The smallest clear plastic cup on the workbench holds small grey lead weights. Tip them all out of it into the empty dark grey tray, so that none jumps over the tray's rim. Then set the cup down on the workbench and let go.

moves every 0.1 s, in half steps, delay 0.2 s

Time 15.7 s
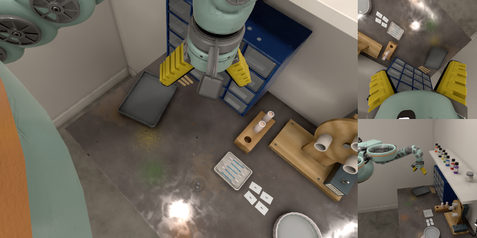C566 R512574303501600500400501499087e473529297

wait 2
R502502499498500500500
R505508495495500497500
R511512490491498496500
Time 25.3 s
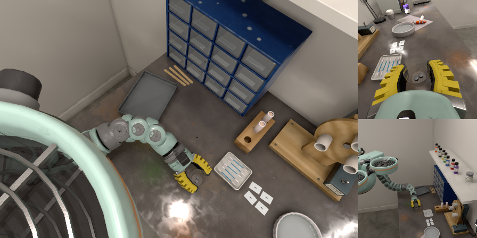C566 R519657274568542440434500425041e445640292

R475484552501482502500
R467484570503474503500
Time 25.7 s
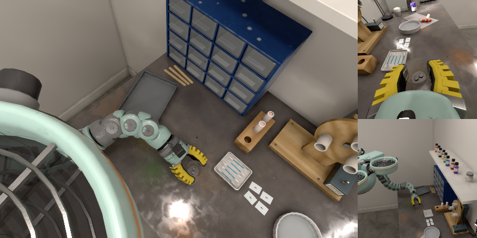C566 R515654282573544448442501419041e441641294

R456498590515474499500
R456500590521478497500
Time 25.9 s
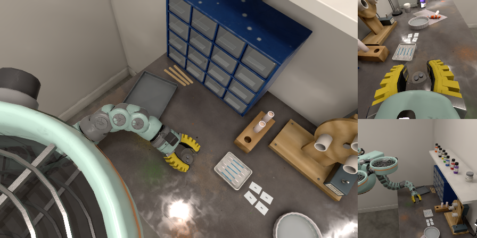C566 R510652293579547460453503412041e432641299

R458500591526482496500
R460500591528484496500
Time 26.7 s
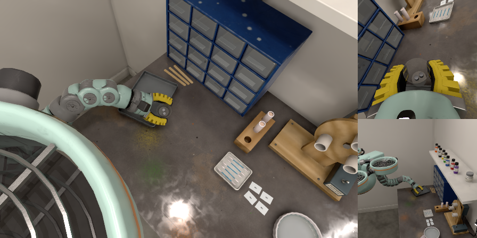C566 R492653328584554498473539412041e416639308

R461528577533492510500
R461528577532492512500
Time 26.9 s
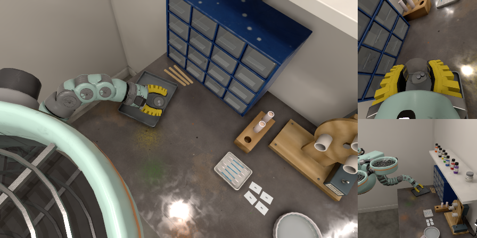C566 R488654337583555507475549416041e412638311

R465522568530494511500
R472514557528498511500
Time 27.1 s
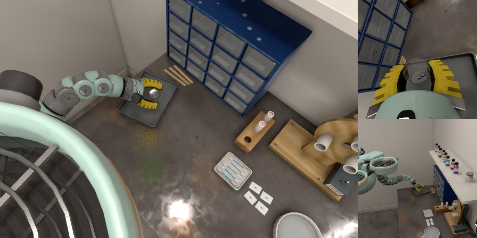C566 R484657345581557516475558422041e410637312

R483508535532512512500
R495502511539526516500
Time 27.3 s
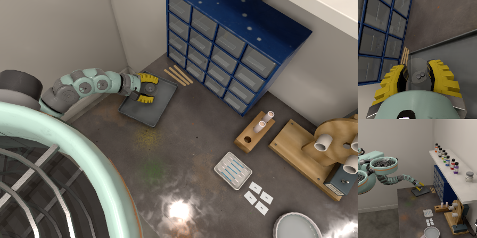C566 R481659352578558523474565428041e409637314

R500498500549536518500
R500498498555540519500
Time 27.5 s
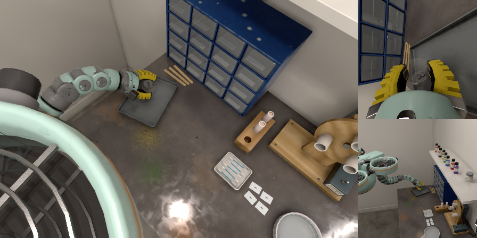C566 R479660355577558526463574443041e408636315

R500500500559546520500
R500500500561548521500
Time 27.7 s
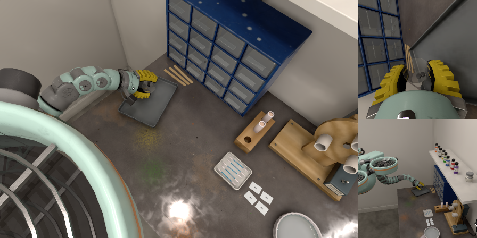C566 R479659355577558527451580465041e408636315

R500500500561546521500e495492503
R500500500559544520500
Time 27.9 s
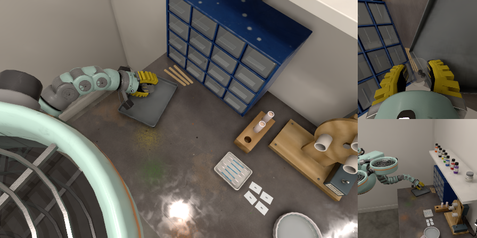C566 R479659355577558526441581493041e408636315

R500500500553540519500
R500500500546534515500
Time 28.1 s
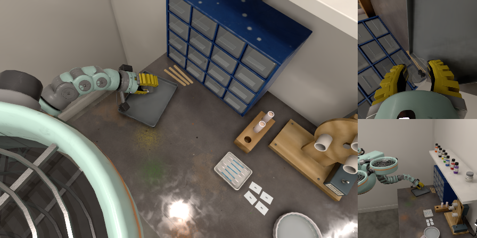C566 R479660355577559526436574521041e407635315

R500504500538528513500
R500508500530524511500
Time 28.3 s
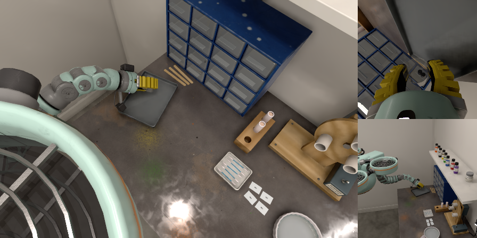C566 R479660355577558526436565541041e407635315

R500508500528522511500
R500508500527520509500
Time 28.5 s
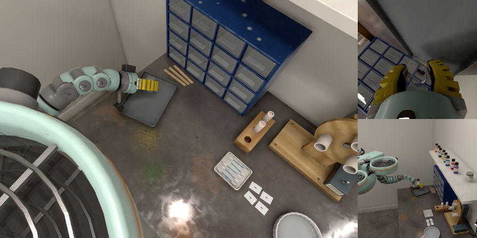C566 R479660355577558526438559552041e407635315

R500508500527520509500
R500506500526520510500
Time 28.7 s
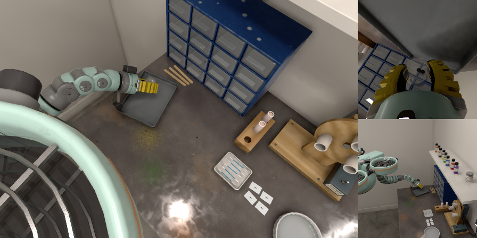C566 R479661355577559526440550562041e407635315

R500504500526520510500
R498502500527520509500
